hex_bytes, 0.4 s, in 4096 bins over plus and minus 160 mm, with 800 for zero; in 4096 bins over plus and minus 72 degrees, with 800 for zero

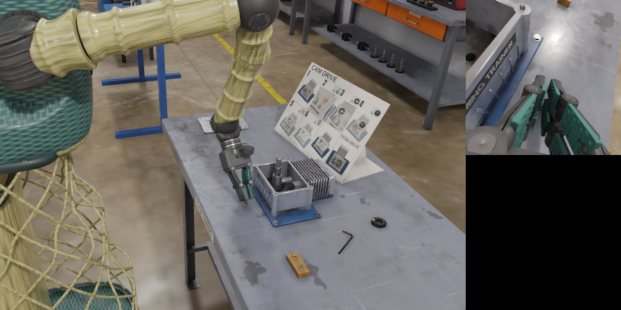R 61 850 1173, 30 77 -56, -88 0 -47, 7. Base. Camera 1757, 1 52 86, 100 -3 0

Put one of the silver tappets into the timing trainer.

8CD9358678005217FFFFF800800800
